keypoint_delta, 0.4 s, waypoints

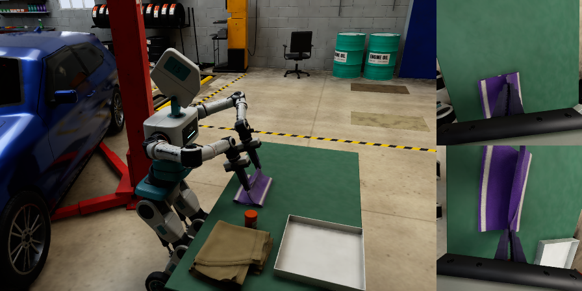R 125 926 1463, 37 92 -14, 86 -40 -31, 6. L 204 926 1681, 38 92 -14, 86 -40 -32, 6. Base. Camera 1022, -1 42 91, 100 3 0

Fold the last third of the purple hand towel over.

R452544519550477480550459480 L453544519543465484556471480 B501500500
